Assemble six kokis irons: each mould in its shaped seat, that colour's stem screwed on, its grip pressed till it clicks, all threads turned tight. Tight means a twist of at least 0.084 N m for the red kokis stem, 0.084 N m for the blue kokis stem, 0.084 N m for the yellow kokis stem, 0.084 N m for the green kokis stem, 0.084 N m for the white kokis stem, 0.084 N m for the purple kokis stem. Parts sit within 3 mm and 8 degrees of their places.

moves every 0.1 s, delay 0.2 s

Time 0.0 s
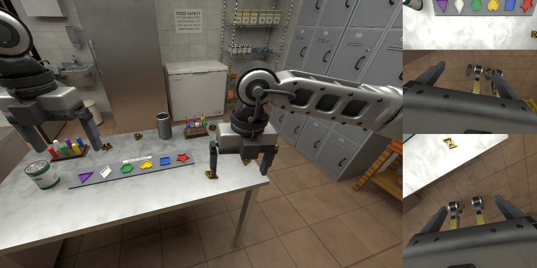C535 R521576315500600500600500505110e591532297 L427558316500600500600500505110e381514261 E497535

hold
R500503500 L500503500
R500510500e500509500 L500510500e500509500
R500518500e500518500 L500518500e500518500
R500523500e500523500 L500523500e500523500
R500524500e500523500 L500524500e500523500
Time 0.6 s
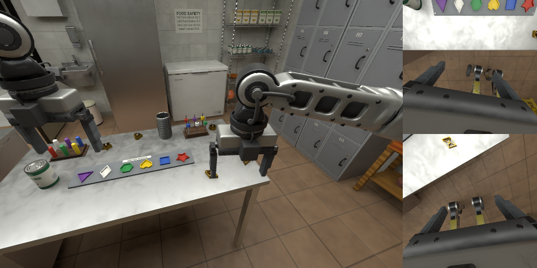C535 R521577315500600500600500505110e590531297 L427559316500600500600500505110e381513262 E497535

R500523500e500523500 L500523500e500523500
R500518500e500521500 L500518500e500521500
R500509500e500512500 L500509500e501513500
hold
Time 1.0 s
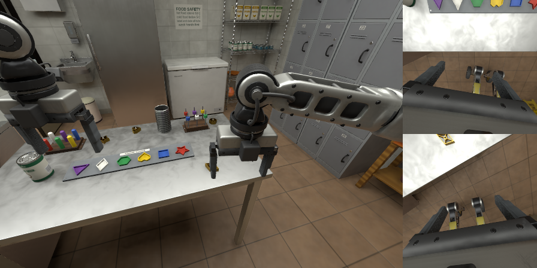C535 R521577315500600500600500505110e591531297 L427559316500600500600500505110e381513261 E497535

L500500500
hold
hold
R500501500
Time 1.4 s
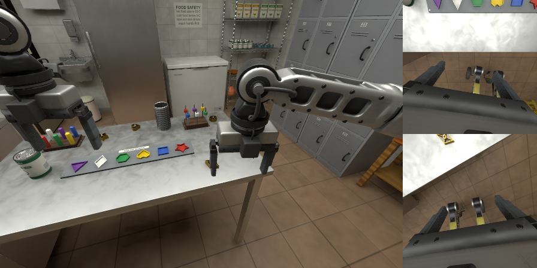C535 R521575315500600500600500505110e590531297 L427557316500600500600500505110e382514261 E497535

B501500504
B503500515
B506500528
L499500500 B509500541
R499500500 B512501553
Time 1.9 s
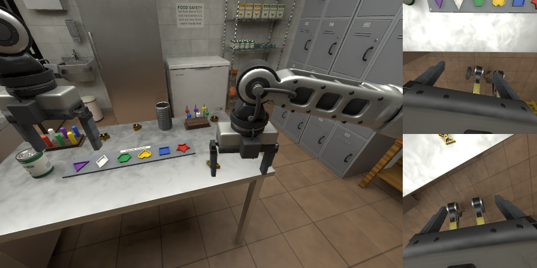C535 R521576315500600500600500505110e590531297 L427558316500600500600500505110e381514261 E497535

L499500500 B514501563
B515501569
B516501573
R500500500 L500500499 B517501576
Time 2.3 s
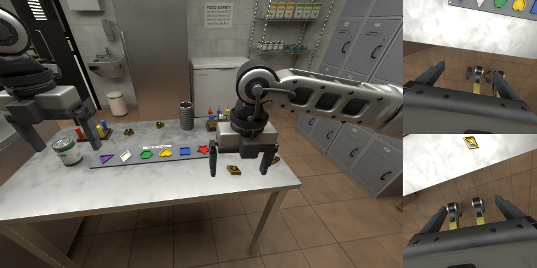C535 R521576315500600500600500505110e590531297 L427558316500600500600500505110e381514261 E497535

B517501576
B516501573
R500500500 L500500500 B514501567
B513501559
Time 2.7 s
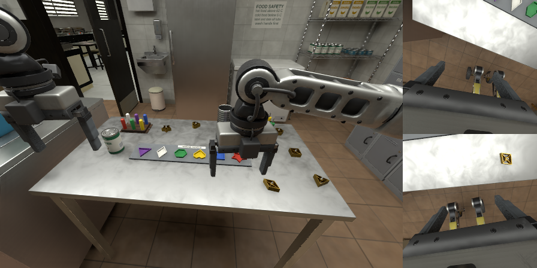C535 R521576315500600500600500505110e590531297 L427558316500600500600500505110e381514261 E497535

B511501550
B508500538
L501500500 B505500525
R501500500 B503500511
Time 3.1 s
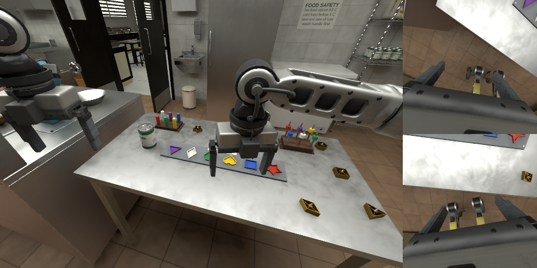C535 R521576315500600500600500505110e590531297 L427558316500600500600500505110e381514261 E497535

R501500500 L501500501 B506500500
B516500493
B531500488
B544499484
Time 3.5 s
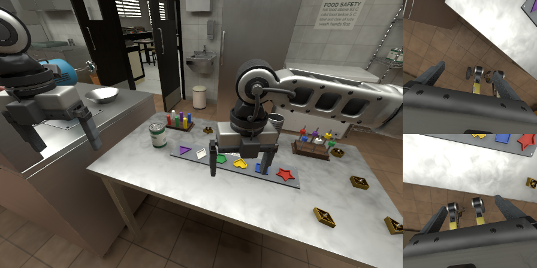C535 R521575315500600500600500505110e590531298 L427558316500600500600500505110e382514261 E497535

B554499480
B559499478
R501501500 B562499477
B561499477
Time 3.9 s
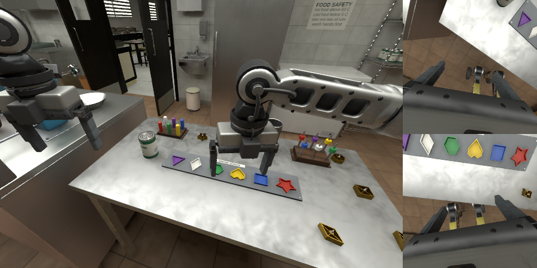C535 R521575315500600500600500505110e590531298 L427558316500600500600500505110e381514261 E497535

L501500500 B557499478
B549499481
R499499500 B538499485
B525499490
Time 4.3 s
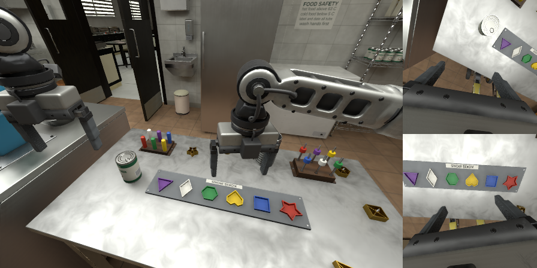C535 R522576315500600500600500505110e591531297 L427558316500600500600500505110e382514261 E497535

R500499499 B512500495
B502500494
B498500485
B497500472
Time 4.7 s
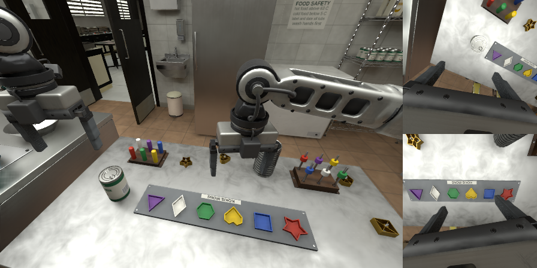C535 R521576315500600500600500505110e590531297 L427558316500600500600500505110e382514261 E497535

B497500459
R501500500 B497500448
L501500501 B497500438
L501500501 B497501431
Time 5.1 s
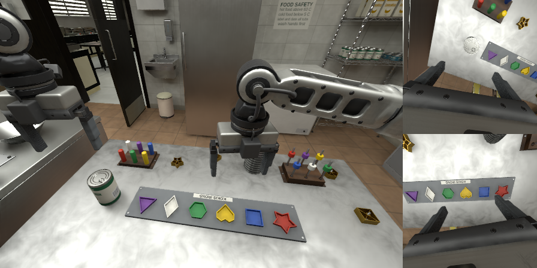C535 R522576315500600500600500505110e591531297 L427558316500600500600500505110e382514261 E497535

B496501426
R500500499 B496500424
B495500423
B495500425
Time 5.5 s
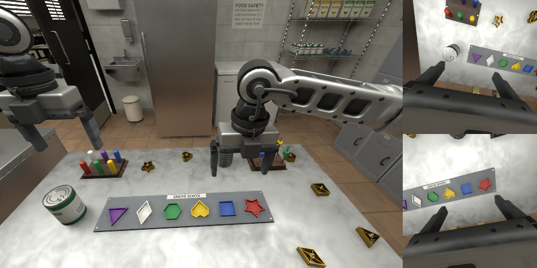C535 R522576315500600500600500505110e591531297 L427558317500600500600500505110e382514262 E497535

L500500500 B496500429
B497500435
B497501444
B497501454
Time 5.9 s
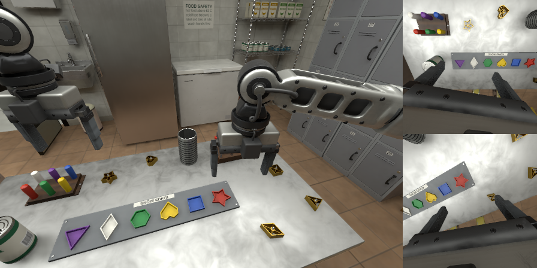C535 R522576315500600500600500505110e591531297 L427558317500600500600500505110e382514262 E497535

R499500500 L499500499 B497500466
B498500478
L499500499
R499500500
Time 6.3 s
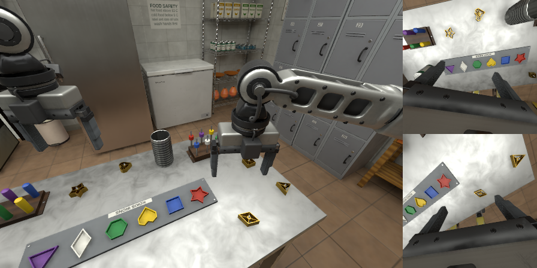C535 R522576315500600500600500505110e591531297 L427558317500600500600500505110e382514262 E497535

L499500500
hold
hold
R500495507500497500460 L494500493500497500460
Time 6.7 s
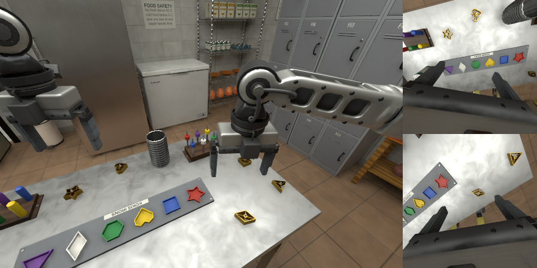C535 R522576315500600500600500505110e591531297 L427558316500600500600500505110e382514261 E497535

R500489516500495500460 L487499484500495500460
R500482526500492500460 L477498474500492500460
R500477534500490500460 L471498468500491500460
R500473539500490500460e485480505 L467498463500490500460
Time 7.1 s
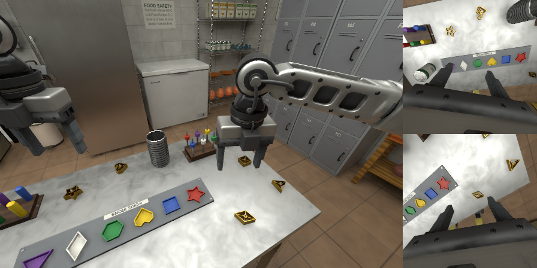C535 R522573319500600500599500510070e590530298 L423557312500600500599500510069e379515258 E497535

R500473540500490500486e482476505 L467498462500490500489
R501476536501490500500e482482505 L470499465499490500500
R501483530501490500500e484489504 L476502472499490500500
R501494521501492500500 L484507482499491500500
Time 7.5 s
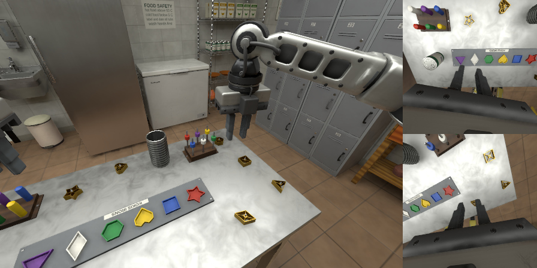C535 R522562336500600499597500525026e583523300 L410557296500600501597499525026e372523241 E497535

R500502512501494500500 L492509491500493501500
R500505506500496500500 L497507496
hold
L500500500
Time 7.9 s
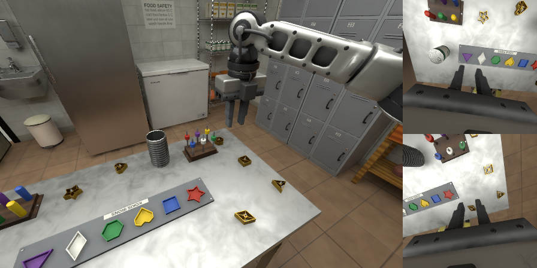C535 R522559344500600500593500536026e578520301 L404559289500600501593500536026e370529231 E497535

hold
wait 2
E504506
E515520
E524533
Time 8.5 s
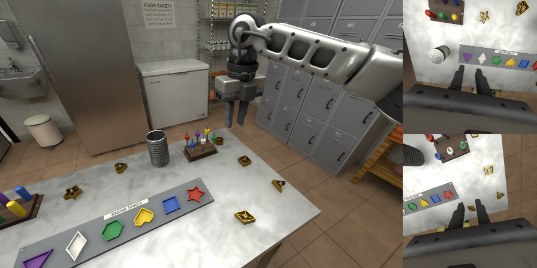C535 R522559344500600500593500536026e578521301 L404559289500600500593500536026e370529231 E497535

E523532
hold
hold
hold
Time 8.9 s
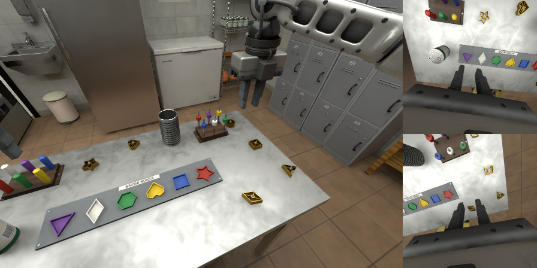C542 R532557343500600500596500529026e584518296 L409557298500600500596500528026e371526243 E502542

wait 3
R501501500
R504507503500501500500
R509516507500503500500
R515526512500504500500
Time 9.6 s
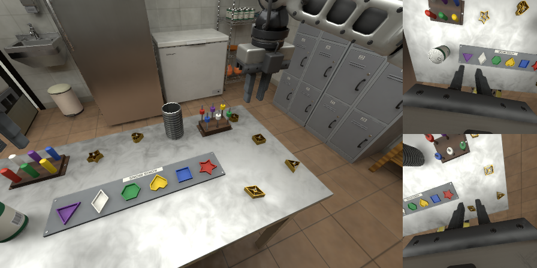C543 R533556342500600500596500527026e585518295 L410556300500600500596500527026e371526245 E503543

R520534516501505500500
R524539519500505500500
R526542520500505500500
R525542520500505500500
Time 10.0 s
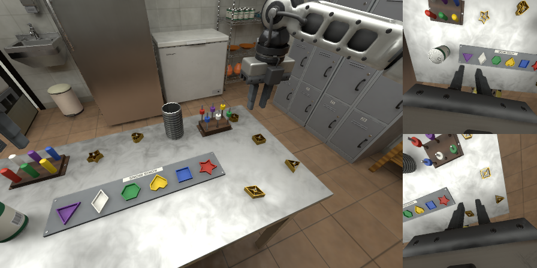C543 R539566347500600500598500522026e587523295 L410556300500600500596500527026e371526245 E503543

R524540519500505500500
R520536516501505500500
R515531512501505499500
R510523507501504499500
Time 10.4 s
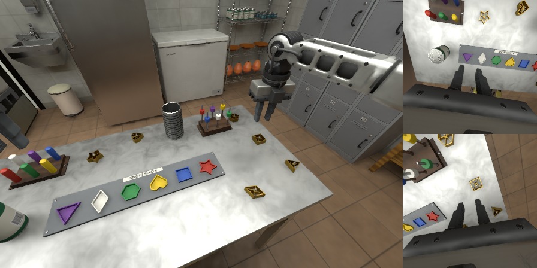C543 R550584356500600499599501514026e588531295 L410556300500600500596500527026e371526245 E503543

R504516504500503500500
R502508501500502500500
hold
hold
